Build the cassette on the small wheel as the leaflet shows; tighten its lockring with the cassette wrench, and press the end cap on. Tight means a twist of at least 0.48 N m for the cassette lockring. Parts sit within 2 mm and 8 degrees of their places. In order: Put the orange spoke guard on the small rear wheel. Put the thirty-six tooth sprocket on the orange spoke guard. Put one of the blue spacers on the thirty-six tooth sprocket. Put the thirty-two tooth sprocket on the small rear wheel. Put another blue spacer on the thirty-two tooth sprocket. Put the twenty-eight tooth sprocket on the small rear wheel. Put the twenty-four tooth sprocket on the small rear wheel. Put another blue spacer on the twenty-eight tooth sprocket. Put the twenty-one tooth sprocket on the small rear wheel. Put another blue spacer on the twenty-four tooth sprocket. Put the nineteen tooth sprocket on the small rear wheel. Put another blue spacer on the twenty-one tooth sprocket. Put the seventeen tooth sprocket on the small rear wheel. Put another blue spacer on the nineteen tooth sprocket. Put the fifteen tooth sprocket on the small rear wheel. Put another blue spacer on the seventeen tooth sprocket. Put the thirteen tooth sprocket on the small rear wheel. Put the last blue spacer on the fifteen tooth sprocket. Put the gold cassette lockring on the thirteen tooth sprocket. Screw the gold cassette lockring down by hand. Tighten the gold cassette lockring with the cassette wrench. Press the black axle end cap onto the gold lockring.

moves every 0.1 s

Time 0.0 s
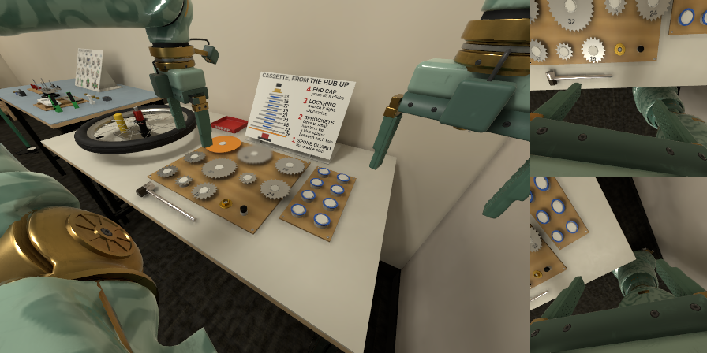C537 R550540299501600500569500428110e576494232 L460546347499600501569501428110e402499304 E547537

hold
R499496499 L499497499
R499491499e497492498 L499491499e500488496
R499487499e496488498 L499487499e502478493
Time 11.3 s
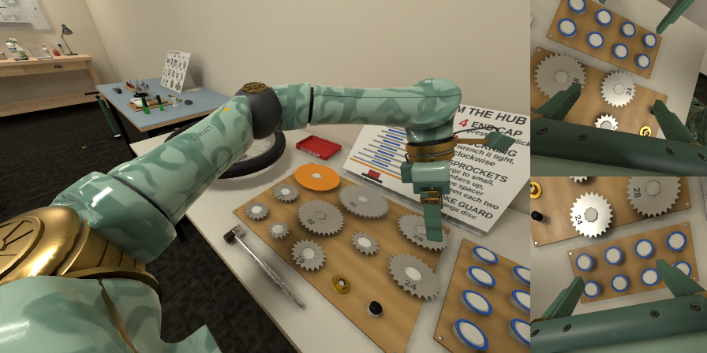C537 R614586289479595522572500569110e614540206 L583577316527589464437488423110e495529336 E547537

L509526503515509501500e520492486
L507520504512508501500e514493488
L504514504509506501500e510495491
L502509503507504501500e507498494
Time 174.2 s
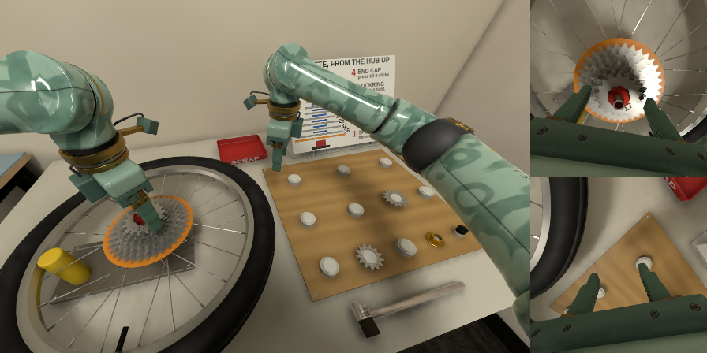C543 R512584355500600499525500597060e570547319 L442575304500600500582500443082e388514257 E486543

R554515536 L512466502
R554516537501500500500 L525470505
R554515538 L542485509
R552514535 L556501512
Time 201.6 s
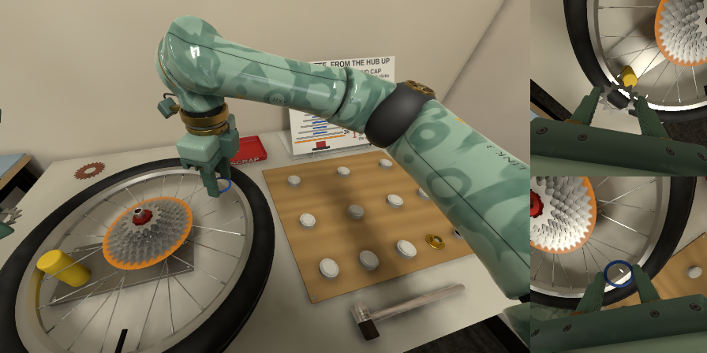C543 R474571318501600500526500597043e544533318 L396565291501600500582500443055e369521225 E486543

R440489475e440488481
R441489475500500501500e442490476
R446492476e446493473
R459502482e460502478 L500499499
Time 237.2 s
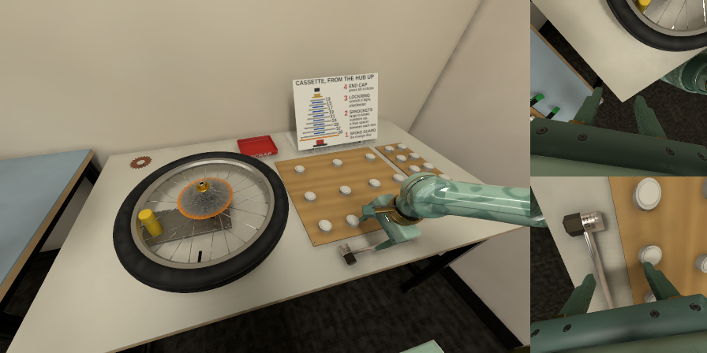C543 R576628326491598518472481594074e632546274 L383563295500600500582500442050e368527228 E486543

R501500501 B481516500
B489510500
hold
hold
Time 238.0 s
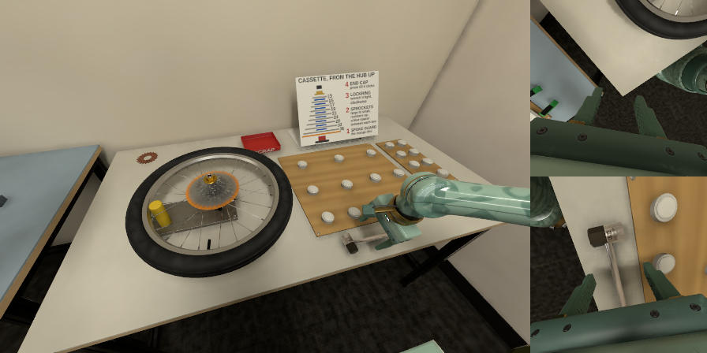C543 R576628326491598518472481594074e632546274 L383563295500600500582500442050e367527228 E486543

hold
hold
hold
R501507498500501500468
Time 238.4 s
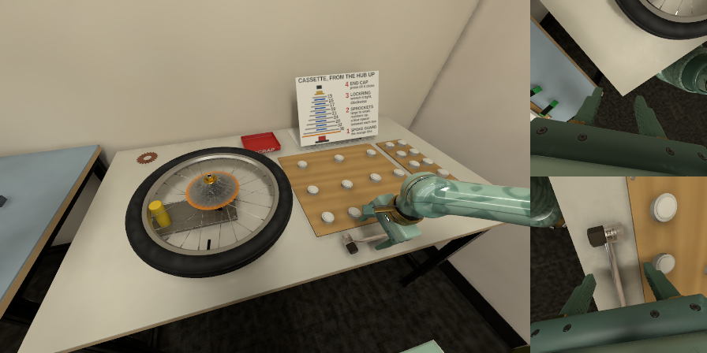C543 R576628326491598517472481594074e632546274 L383563295500600500582500442050e367527228 E486543

R503514497500502500460
R503516498500502500460
R502513499500501500480
R501511499
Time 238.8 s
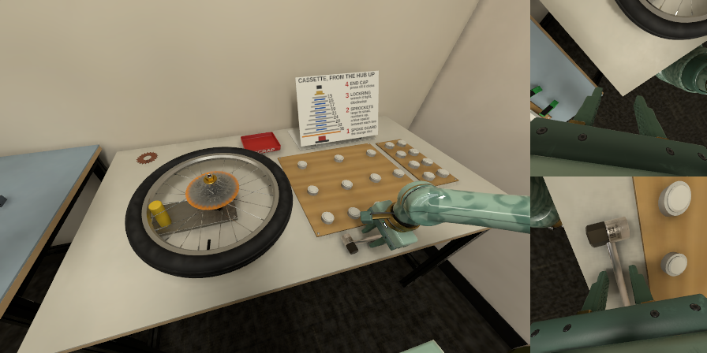C543 R577635326491598517474481595024e631548275 L383563295500600500582500442050e367527228 E486543

R500508500
R500507501
R500507501
hold
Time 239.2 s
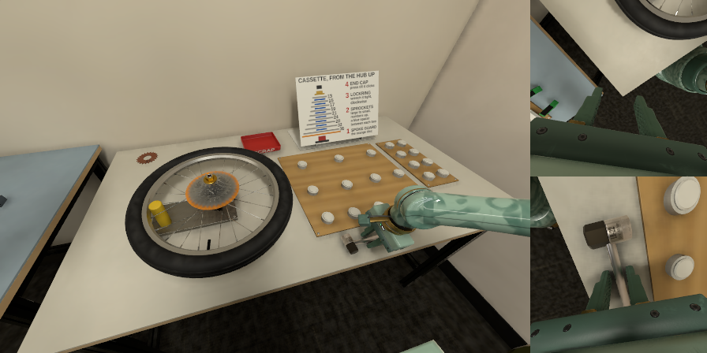C543 R577638326491598517474481595024e631549276 L383563295500600500582500442050e367527228 E486543

R499501500
hold
hold
R499499500500500500476
R500498501
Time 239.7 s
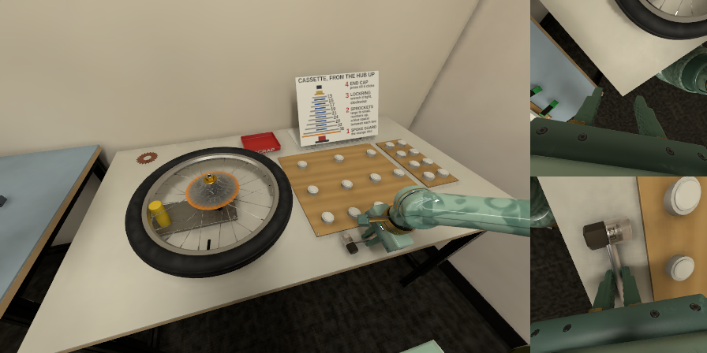C543 R577638326492598517474481595012e630549276 L383563295500600500582500442050e367527228 E486543

R500491501501500500500
R500480500
R500466500502500501500
R498455500502502501500 L502499500
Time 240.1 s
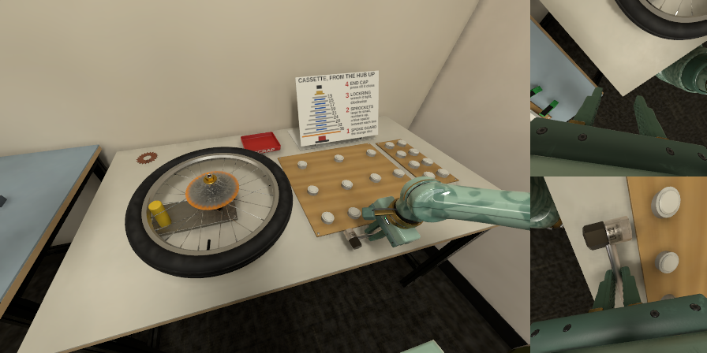C543 R577628326491598519474479594012e632546274 L383563295500600500582500442050e367527228 E486543

R487455502497508500500 L512499508501501499500
R475460504490514499500 L524499518502502498500
R465466507485519499500 L533498526503503497500
R459469507483521499500 L537497529504503497500
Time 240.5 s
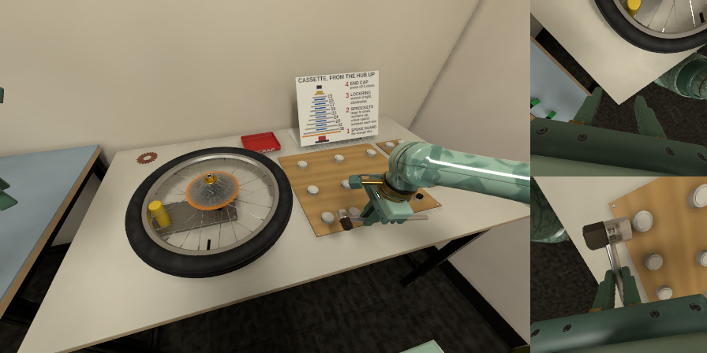C543 R566612328495600506496494600012e628547280 L393562303502600503580500440050e369526234 E486543

R455471506482522500500e467505551 L539497529504503497500
R454472506482522502500 L540497528504503496500
R453474506482522503500 L539497529504503496500
R452475505482521504500 L539497529505503496500
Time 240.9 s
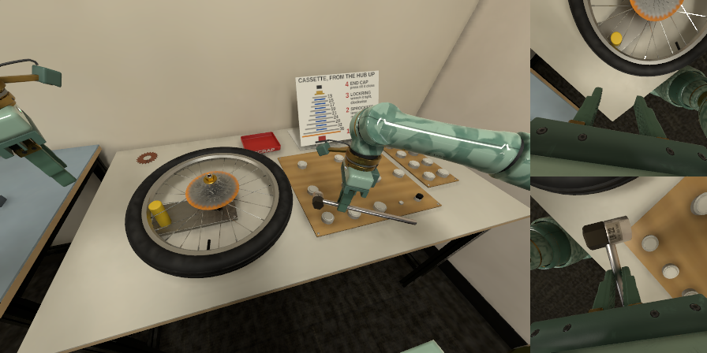C543 R549603330493599485524516596012e614548300 L407561314507600507578499437050e375524247 E486543

R452476504483521506500 L540497529505503497500
R452477504484521509500 L540497529504504497500
R451479504484522510500 L540496529504504496500
R450481505484522511500 L540496529505503496500
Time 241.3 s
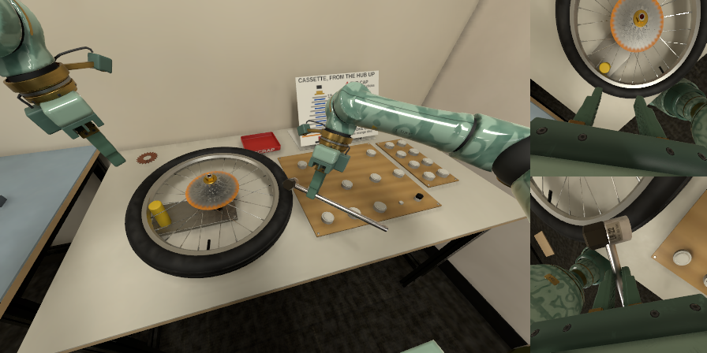C543 R526593332473589465551545574012e602546309 L425560329513598512574499433050e383523260 E486543

R449483505485521512500 L539497529505503497500
R449484505486521514500 L539497529505503497500
R450486505487521515500 L540496529505503496500
R449488505488521516500 L539496528504503496500
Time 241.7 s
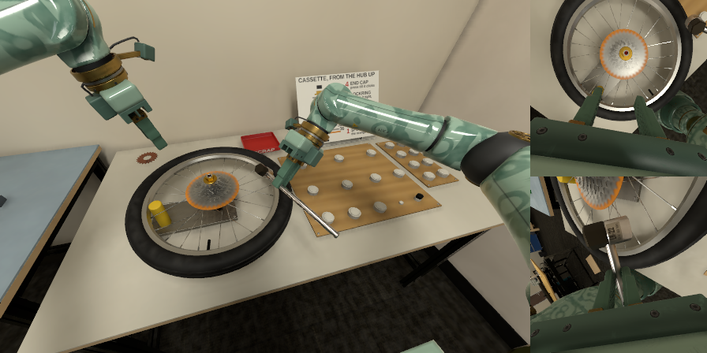C543 R507588334449576460559565549012e594550314 L439559340517597517571499430050e394524271 E486543

R449491506489521517500 L534497524504503497500
R449494507491521519500 L526497519504502498500
R449495506492521520500 L515498510
R449496506492520520500e489525498 L505499503
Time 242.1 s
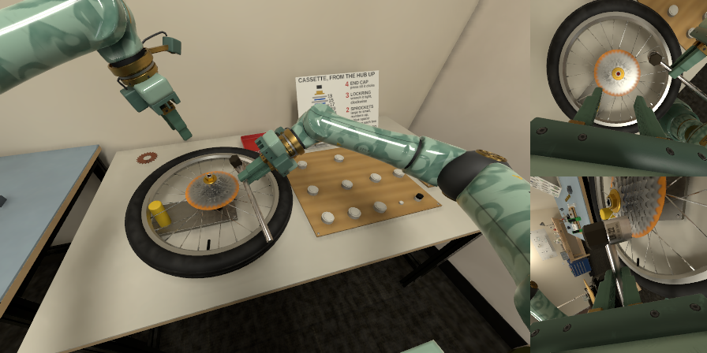C543 R483586336419552472548586518012e589559314 L451559348520596520569500428050e403524278 E486543

R449496507494520520500
R450497507497520520500
R454498506498520520500
R460500506498517519500
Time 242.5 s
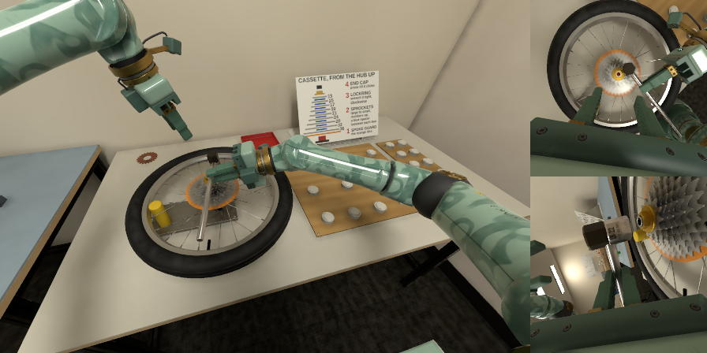C543 R464586339405529492529596503012e582570313 L451559348520596520569500428050e404524278 E486543

R474505504499511513500
R487510502500506506500
R496508500
R500503499500501501500
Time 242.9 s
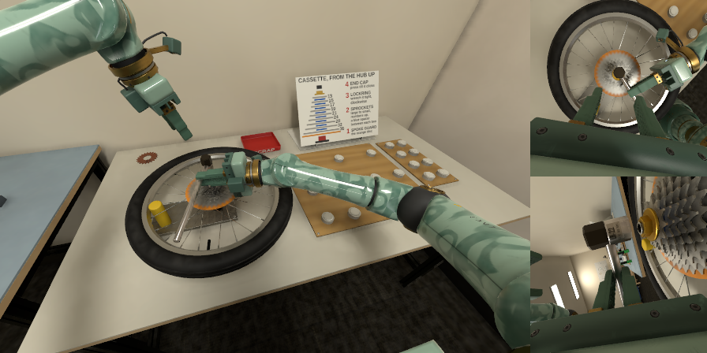C543 R456589340402518502518598499012e577578311 L450559348520596520569500428050e404524278 E486543

L500499499
R500498499
R500498499
R500500498
R500503497
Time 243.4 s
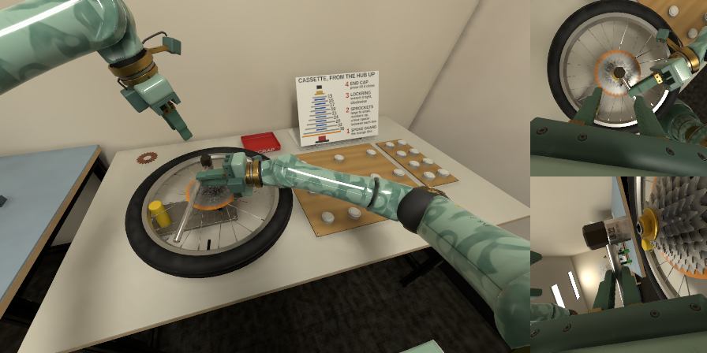C543 R457589340402518503518598499012e577578310 L450559348521596520569500428050e404524278 E486543

R500504497
R500504498
R500505499
R500505499
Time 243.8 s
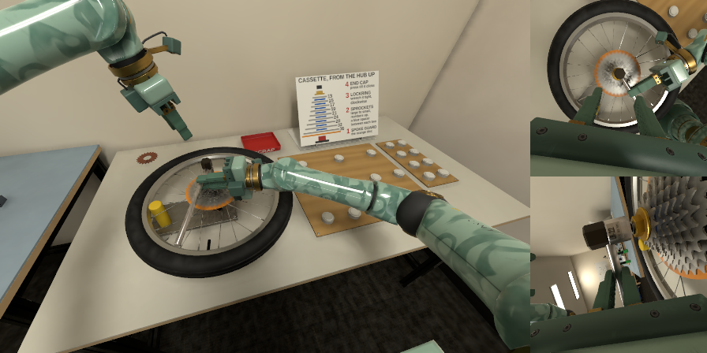C543 R456592339402518503518598499012e577580309 L450559348520596520569500428050e404524278 E486543

R500504499
R500504499
R500505499
R501505500
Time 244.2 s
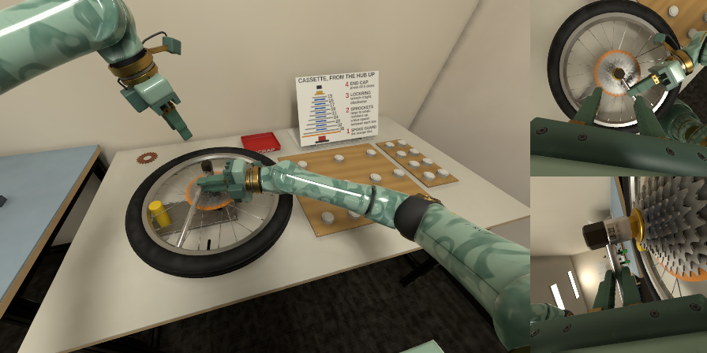C543 R456594339402518503518598500012e576582308 L450559348520596520569500428050e404524278 E486543

R501505500
R501502500
hold
hold
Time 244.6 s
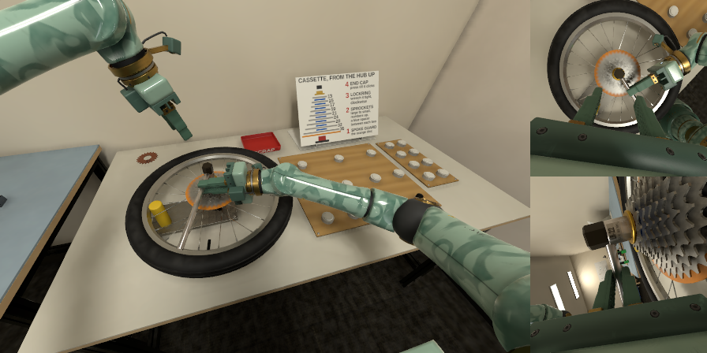C543 R456596339402518502518598500012e576584308 L450559348521596520569500428050e404524278 E486543

hold
R499499500500502500500
R497498500500506500500
R495497499499508500500
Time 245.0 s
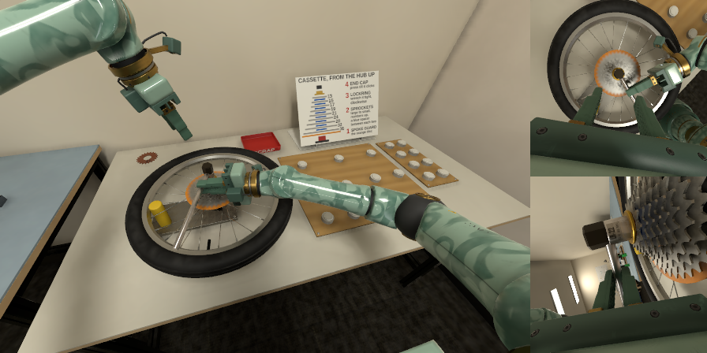C543 R456596339402518507518598499012e576582309 L450559348520596520569500428050e404524278 E486543

R493496498499508501500
R493497497500507501500e493446526
R494497497500507501500e486445523
R494497498500509500500e482459516
